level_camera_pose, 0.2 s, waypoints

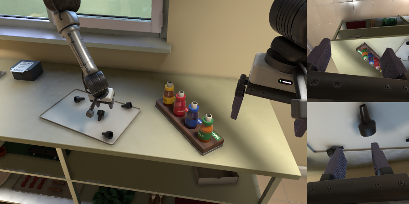R -201 638 827, 3 90 42, -99 -3 14, 49. L 205 260 309, 0 100 0, -92 0 40, 94. Base. Camera 718, 1 60 80, 100 -2 0
R450659457503590542401497514049 L551565327500600500408500540094 B500500500

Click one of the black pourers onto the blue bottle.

R444662455502589545400499507049
